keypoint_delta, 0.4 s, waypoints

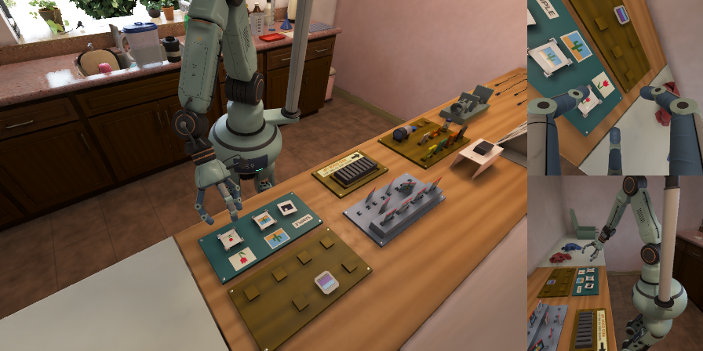R -94 552 443, 35 78 -52, -51 -30 -81, 82, tips 0 -49 147, 42 24 147, -43 25 147. Base. Camera 694, 0 68 73, 100 -1 0

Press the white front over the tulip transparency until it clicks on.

R500490502498498491502498500t500500500i501500500m500500501 B500500500
